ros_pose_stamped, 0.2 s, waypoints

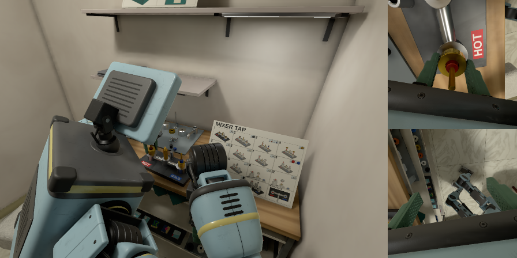R 299 -301 218, 0 0 -100, -77 -63 0, 110. L 353 247 86, 0 0 -100, -100 -4 0, 43. Base. Camera 99 -544 687, 48 72 -51, 83 -55 1
right_pose: {position: {x: 0.2991, y: -0.3015, z: 0.2179}, orientation: {x: 0.903, y: -0.429, z: -0.001, w: 0.000}}
right_gripper: {position: 0.1100}
left_pose: {position: {x: 0.3532, y: 0.2472, z: 0.0856}, orientation: {x: -0.722, y: 0.691, z: 0.000, w: 0.001}}
left_gripper: {position: 0.0434}
base: {forward: 0.0000, left: 0.0000, turn_left: 0.000}

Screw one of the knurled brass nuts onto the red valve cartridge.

right_pose: {position: {x: 0.2990, y: -0.3014, z: 0.2178}, orientation: {x: 0.903, y: -0.429, z: -0.001, w: 0.001}}
left_pose: {position: {x: 0.3532, y: 0.2472, z: 0.0826}, orientation: {x: -0.650, y: 0.760, z: 0.000, w: 0.001}}
left_gripper: {position: 0.0355}
